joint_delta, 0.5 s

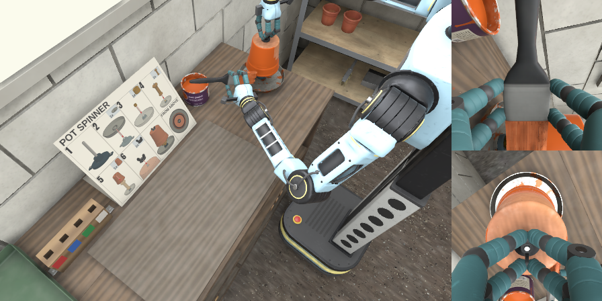R joints 87 7 -82 50 83 -94 -114, 591 -60 234, -1 0 -100, -91 41 1, 0, tips 18 -6 131, 19 8 131, -19 7 130, -19 -7 130. L joints 9 29 -31 92 -120 3 -43, 599 121 131, 86 -49 -13, 1 -24 97, 44, tips 19 30 131, 19 -30 131, -19 -30 130, -19 30 131. Torso joints 800. Base. Camera 82 757 935, 35 -40 -85, -76 -65 -1

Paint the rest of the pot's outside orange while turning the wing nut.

R501501501502501499501500t500520488i500465475m500469478r500532478 L610518483455378571445485t500477493i500537483m500536486r500463484 B500500500
